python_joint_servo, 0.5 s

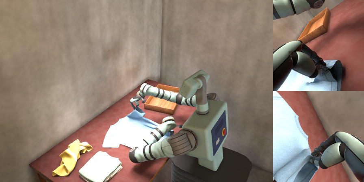R joints 69 34 -32 89 73 -106 58, 635 -122 113, 1 -11 -99, 94 33 -3, 0, tips 13 26 104, 18 38 104, 4 37 104. L joints 63 23 -66 132 52 -96 89, 328 -108 57, 3 -24 -97, -66 73 -20, 0, tips 12 -29 103, 17 -35 103, 3 -35 104. Torso joints 177. Base. Camera -287 1127 1151, 51 -70 -50, -82 -58 -2
right.servo_j([1.207, 0.602, -0.556, 1.558, 1.276, -1.851, 1.020])
right.gripper.move(0.000)
right.move_thumb(0.013, 0.026, 0.104)
right.move_index(0.018, 0.038, 0.104)
right.move_middle(0.004, 0.037, 0.104)
left.servo_j([1.092, 0.393, -1.148, 2.296, 0.911, -1.683, 1.546])
left.gripper.move(0.000)
left.move_thumb(0.012, -0.029, 0.103)
left.move_index(0.017, -0.035, 0.103)
left.move_middle(0.003, -0.035, 0.104)
torso.move(0.177)
base.move(0.000, 0.000, 0.000)

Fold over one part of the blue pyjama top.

right.servo_j([1.307, 0.477, -0.629, 1.461, 1.245, -1.893, 1.074])
right.move_thumb(0.017, 0.057, 0.090)
right.move_index(0.015, 0.020, 0.094)
right.move_middle(0.005, 0.028, 0.099)
left.servo_j([1.030, 0.508, -1.117, 2.375, 0.859, -1.539, 1.460])
left.move_thumb(0.016, -0.055, 0.091)
left.move_index(0.015, -0.020, 0.094)
left.move_middle(0.005, -0.027, 0.099)
